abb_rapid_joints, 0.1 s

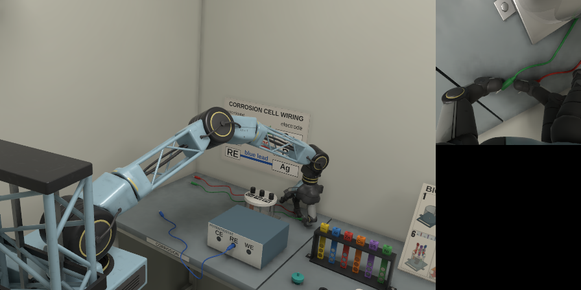R joints 11 67 -32 54 40 65 -86, 899 -349 807, 9 8 -99, 71 69 13, 20, tips 0 -24 158, 30 124 157, 0 20 160, -30 124 157. Torso joints 434. Base. Camera -601 -666 1597, 86 40 -31, 44 -90 5
MoveAbsJ [11.2,67.1,-32.1,54.1,40.2,65.3,-86.4], vmax, fine, tool0;
g_MoveTo 20.4;
Set_thumb [0.0,-23.6,158.4];
Set_index [30.3,124.5,156.7];
Set_middle [0.0,20.2,160.1];
Set_ring [-30.3,124.5,156.7];
Set_torso [434.1];
Set_base [0.0,0.0,0.0];

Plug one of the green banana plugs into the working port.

MoveAbsJ [11.2,67.2,-32.0,54.1,40.3,65.1,-86.5], vmax, fine, tool0;
g_MoveTo 10.8;
Set_thumb [0.0,-18.6,158.4];
Set_index [30.3,124.8,156.4];
Set_middle [0.0,15.7,160.1];
Set_ring [-30.3,124.8,156.4];
Set_base [0.2,0.0,0.0];
